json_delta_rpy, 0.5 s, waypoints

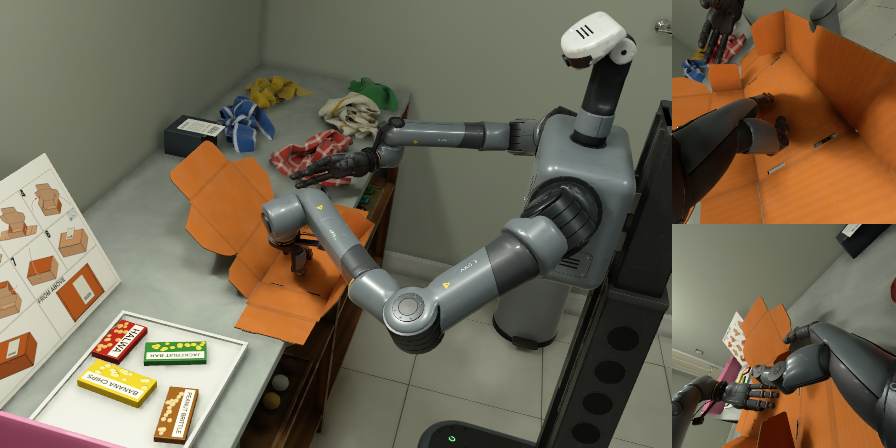R 577 -173 918, -4 100 -4, 98 4 -19, 88, tips 50 26 121, 29 109 121, 6 153 101, -22 144 97. L 567 125 802, 1 13 -99, -9 99 13, 56, tips 35 -77 99, 33 -143 96, 6 -156 97, -22 -144 97. Base. Camera 193 1368 1723, 20 -84 -51, -95 -29 11

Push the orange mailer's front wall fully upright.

{"right": {"position": {"x": 1.8, "y": -0.3, "z": -1.4}, "rotation": {"roll": 0.0, "pitch": 0.1, "yaw": 0.0}, "grip": 0.75, "thumb": {"thumb_x": 0.0, "thumb_y": -0.3, "thumb_z": 0.0}, "index": {"index_x": -3.7, "index_y": -34.7, "index_z": 4.1}, "middle": {"middle_x": 0.0, "middle_y": 1.0, "middle_z": -0.6}, "ring": {"ring_x": -0.4, "ring_y": 0.0, "ring_z": 0.0}}, "left": {"position": {"x": -1.5, "y": 1.8, "z": -10.3}, "rotation": {"roll": 3.7, "pitch": 1.4, "yaw": -0.1}, "grip": 0.43, "thumb": {"thumb_x": -0.2, "thumb_y": 0.0, "thumb_z": 0.3}, "index": {"index_x": 0.0, "index_y": -2.0, "index_z": -4.1}, "middle": {"middle_x": 0.0, "middle_y": 13.5, "middle_z": 14.5}, "ring": {"ring_x": -0.4, "ring_y": 0.1, "ring_z": 0.0}}, "base": {"forward": -0.1, "left": 0.0, "turn_left": 0.0}}
